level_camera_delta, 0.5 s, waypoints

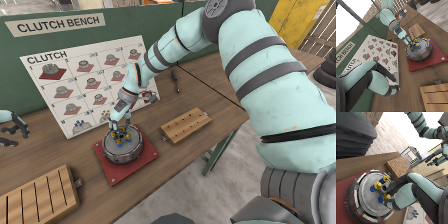R -144 426 329, -1 100 0, -70 0 -72, 16, tips 13 24 104, 20 53 105, 5 51 105. L -364 329 210, 1 100 0, -39 1 -92, 5, tips 13 -27 105, 13 -52 106, 6 -37 62. Base. Head -29 41. Camera 550, 3 71 70, 100 -5 0

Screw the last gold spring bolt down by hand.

R500501502500410499496t500500500i500492500m500498500 L500500500500500500501t500500500i500500500m500500500 B500500500
